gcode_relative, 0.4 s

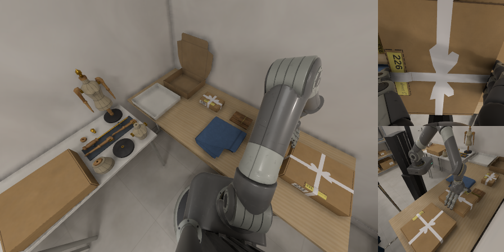R 540 -284 125, 0 -1 -100, -45 -89 1, 152, tips 0 -115 159, 30 113 163, 0 114 163, -30 114 163. Base. Camera 9 172 836, 54 12 -83, 22 -97 0

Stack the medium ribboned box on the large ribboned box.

G91 G1 X-5.6 Y-10.4 Z1.1 A0.0 B0.0 C3.5 S152.3
M100 (middle) 0.0 -1.2 0.3
